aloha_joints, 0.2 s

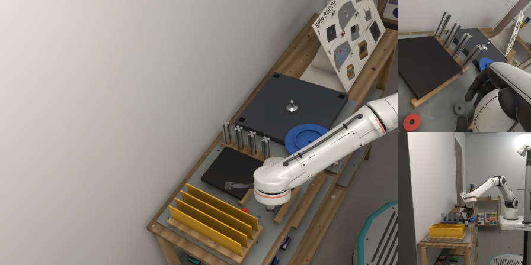R joints -53 41 72 -66 110 94, 520 408 48, 1 -1 -100, 34 -94 1, 19, tips 24 37 154, 24 94 156, 9 62 105, -14 57 94, -30 55 85. Torso joints 455. Base. Camera 158 1031 1159, 47 -48 -74, -81 -57 -15
[-0.931, 0.709, 1.251, -1.155, 1.915, 1.648, 0.14, 0.024, 0.037, 0.154, 0.024, 0.094, 0.156, 0.009, 0.062, 0.105, -0.014, 0.057, 0.094, -0.030, 0.055, 0.085, 0.455, 0.000, 0.000, 0.000]

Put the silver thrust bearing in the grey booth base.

[-0.931, 0.706, 1.256, -1.152, 1.910, 1.649, 0.14, 0.024, 0.037, 0.154, 0.024, 0.094, 0.157, 0.009, 0.062, 0.106, -0.014, 0.058, 0.094, -0.030, 0.055, 0.085, 0.455, 0.000, 0.000, 0.000]
